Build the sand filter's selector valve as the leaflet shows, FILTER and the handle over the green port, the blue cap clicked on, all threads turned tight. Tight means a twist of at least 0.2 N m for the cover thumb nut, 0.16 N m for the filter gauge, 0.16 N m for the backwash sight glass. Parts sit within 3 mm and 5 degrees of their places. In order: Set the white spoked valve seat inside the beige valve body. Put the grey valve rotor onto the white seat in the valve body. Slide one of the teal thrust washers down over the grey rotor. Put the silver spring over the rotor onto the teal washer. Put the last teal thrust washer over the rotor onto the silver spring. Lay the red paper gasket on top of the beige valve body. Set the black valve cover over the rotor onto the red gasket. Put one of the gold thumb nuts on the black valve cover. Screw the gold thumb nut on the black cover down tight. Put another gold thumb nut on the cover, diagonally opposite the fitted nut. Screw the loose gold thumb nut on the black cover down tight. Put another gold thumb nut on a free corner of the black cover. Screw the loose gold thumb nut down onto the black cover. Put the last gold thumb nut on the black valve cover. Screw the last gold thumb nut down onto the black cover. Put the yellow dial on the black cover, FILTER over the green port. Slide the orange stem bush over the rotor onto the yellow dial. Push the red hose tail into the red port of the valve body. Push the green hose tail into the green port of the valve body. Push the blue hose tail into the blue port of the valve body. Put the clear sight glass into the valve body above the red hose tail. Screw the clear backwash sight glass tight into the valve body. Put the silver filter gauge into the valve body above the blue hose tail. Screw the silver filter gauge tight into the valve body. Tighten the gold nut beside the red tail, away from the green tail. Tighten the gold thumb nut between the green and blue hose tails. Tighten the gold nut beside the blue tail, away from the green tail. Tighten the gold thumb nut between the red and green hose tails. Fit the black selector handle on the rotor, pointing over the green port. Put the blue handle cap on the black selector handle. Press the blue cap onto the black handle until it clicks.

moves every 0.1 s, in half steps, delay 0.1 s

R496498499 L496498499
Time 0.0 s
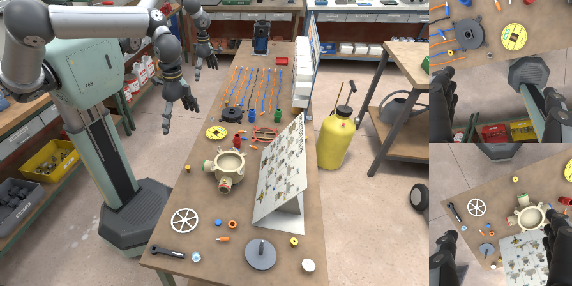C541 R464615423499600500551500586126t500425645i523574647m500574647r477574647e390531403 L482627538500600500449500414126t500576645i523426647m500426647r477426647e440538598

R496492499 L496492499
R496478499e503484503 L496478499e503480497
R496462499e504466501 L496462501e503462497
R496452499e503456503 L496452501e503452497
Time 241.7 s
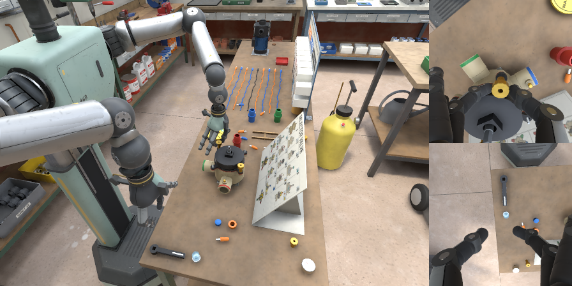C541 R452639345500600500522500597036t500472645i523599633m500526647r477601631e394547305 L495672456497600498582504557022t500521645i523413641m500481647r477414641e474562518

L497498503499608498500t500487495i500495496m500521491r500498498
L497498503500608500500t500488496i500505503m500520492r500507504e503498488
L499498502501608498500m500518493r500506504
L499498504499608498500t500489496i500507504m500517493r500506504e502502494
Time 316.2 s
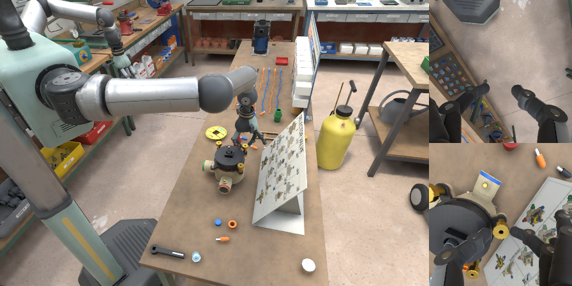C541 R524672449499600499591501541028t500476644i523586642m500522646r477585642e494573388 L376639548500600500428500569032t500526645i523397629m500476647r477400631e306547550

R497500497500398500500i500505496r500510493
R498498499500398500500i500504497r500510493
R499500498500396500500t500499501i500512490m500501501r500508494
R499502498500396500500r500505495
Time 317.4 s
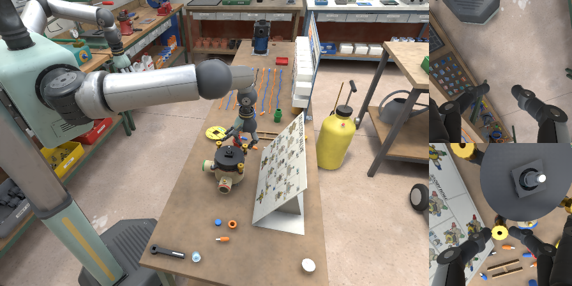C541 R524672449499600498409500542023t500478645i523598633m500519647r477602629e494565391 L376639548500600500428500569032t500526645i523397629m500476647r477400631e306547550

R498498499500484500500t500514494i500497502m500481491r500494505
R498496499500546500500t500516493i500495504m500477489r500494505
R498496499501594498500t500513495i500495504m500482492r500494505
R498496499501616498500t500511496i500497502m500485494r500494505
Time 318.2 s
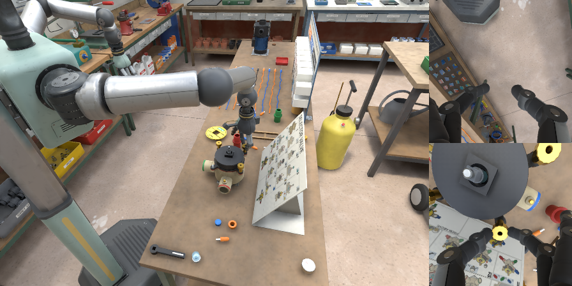C541 R524673449499600499481501598020t500480644i523589640m500517645r477589639e494569389 L376639548500600500428500569032t500526645i523397629m500476647r477400631e306547549

R498496499501620498500i500496502r500493504
R498496499501620498500r500493504e499512502
R498494499500620500500i500496502r500493503e500500508
R498494499500618500500
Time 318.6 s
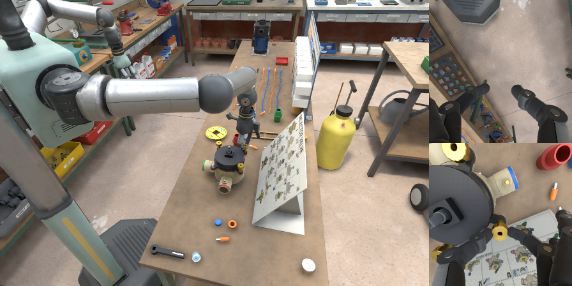C541 R524673449499600499565501576019t500480644i523585642m500517645r477581643e494574388 L377639548500600500428500569032t500526645i523397629m500476647r477400631e306547549

R496494499500612500500t500514494m500479491r500498501e501508504
R496492499500572500500t500505499i500501500m500493498r500502499
R496490499500526500500t500499500i500502499m500500501r500503499
Rm500500499
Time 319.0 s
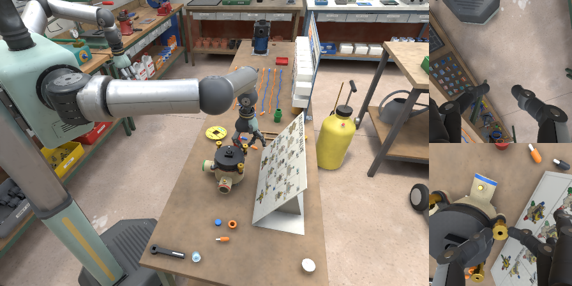C541 R524672449499600499598501522021t500480644i523583643m500518646r477579644e494574388 L377639548500600500428500569032t500526645i523397629m500476647r477400631e306547549

Rt500499500m500500499
Rt500499500m500500499
R499498498t500497500m500502500
Rm500502500
hold
R499500498500486500500t500498500i500508495m500503500r500509495
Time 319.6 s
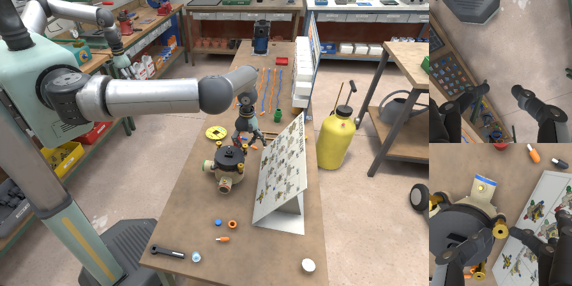C541 R524671449499600499598501521026t500477644i523584642m500521646r477581644e494574388 L376639548500600500428500569032t500526645i523397629m500476647r477400631e306547549

R497500497500446500500t500498500i500512492r500514492
R497500497500412500500i500512492r500514492
R499498498500400500500i500511492m500502500r500513491e501484511
R498498499500398500500t500499500i500508494r500508493
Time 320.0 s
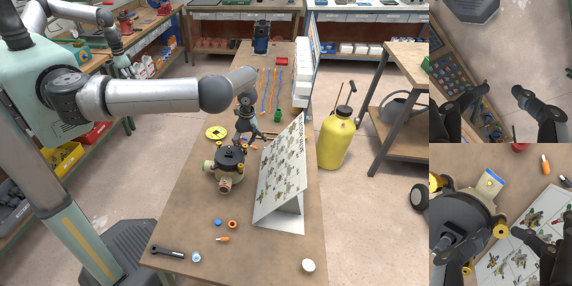C541 R524672449499600498584502554030t500475644i523594636m500523646r477593637e494573388 L376639548500600500428500569032t500526645i523397629m500476647r477400631e306547549

R498500499500396500500
R498502499500398500500i500503497r500504496e501486511
R499500498500398500500r500504496
R499500498502398501500r500507494
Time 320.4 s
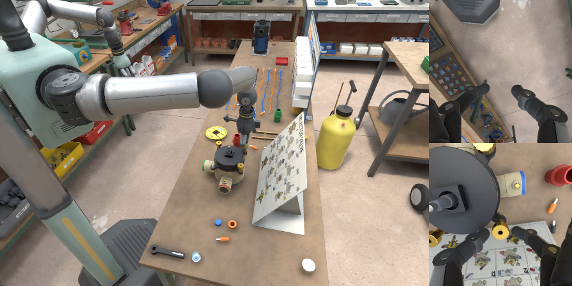C541 R524672449500600498523502597032t500474645i523601631m500524646r477597634e494570389 L376639548500600500428500569032t500526645i523397629m500476647r477400631e306547549

R497500497500398500500i500504497e498482514
R496498499500398500500t500502500i500503497m500498500r500504496
R498498499500398500500t500504500m500496500
R499500498499398502500e500502508
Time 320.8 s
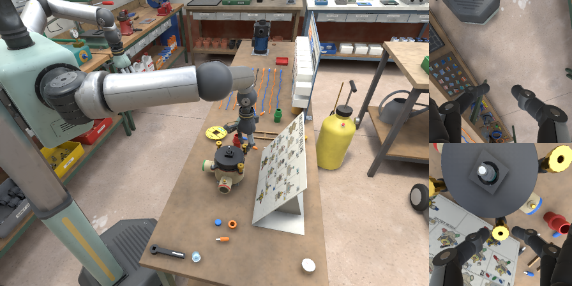C541 R524672449500600499449501586032t500474645i523602630m500524646r477603629e494566390 L376639548500600500428500569032t500526645i523397629m500476647r477400631e306547550

R498498499499398502500t500504501m500496501
R499498498500412500500t500504501m500496501e499506502
R498496499501450498500t500501500m500498500
R498498499500500500500t500508497i500497503m500488495r500498502
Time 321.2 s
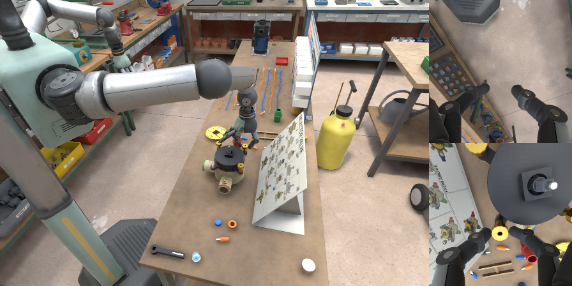C541 R524672449499600498405500531025t500478645i523603629m500520647r477602629e494566390 L377639548500600500428500569032t500526645i523397629m500476647r477400631e306548549

R498498499500556500500t500516493i500494505m500477489r500495504
R498498499500594500500t500519492m500473487r500494505
R498496499500608500500t500519492i500494505m500473487r500494505e501512502
R498496499501606498500t500521491i500494505m500471486r500494505
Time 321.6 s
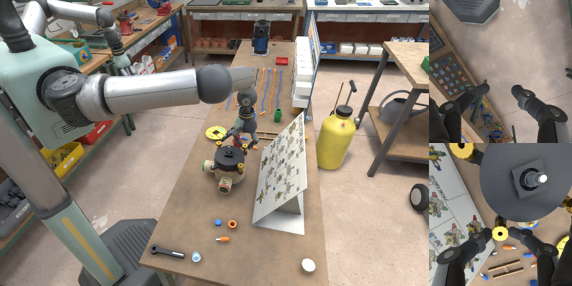C541 R524673449499600498419500559021t500479644i523598633m500518646r477598632e494568389 L376639548500600500428500569032t500526645i523397629m500476647r477400631e305548549

R500496500501608498500i500493505r500493505
R500496500501608498500i500493505r500493504
R500496500500606500500i500493504r500493504e501512504
R500496500500608500500i500493504r500493504
